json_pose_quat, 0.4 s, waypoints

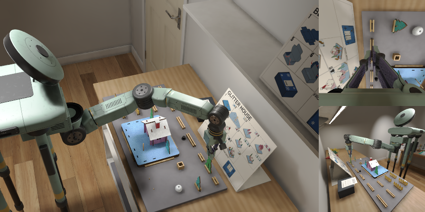R 802 -284 145, 0 0 -100, -100 1 0, 3. Base. Camera 173 -1180 1405, 28 69 -67, 93 -36 2
{"arm": {"position": [0.802, -0.284, 0.145], "rotation": [0.001, 0.705, -0.709, 0.000], "gripper": 0.003}, "base": [0.000, 0.000, 0.000]}

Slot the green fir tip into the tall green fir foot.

{"arm": {"position": [0.798, -0.275, 0.244], "rotation": [0.000, 0.720, -0.694, -0.001], "gripper": 0.000}}
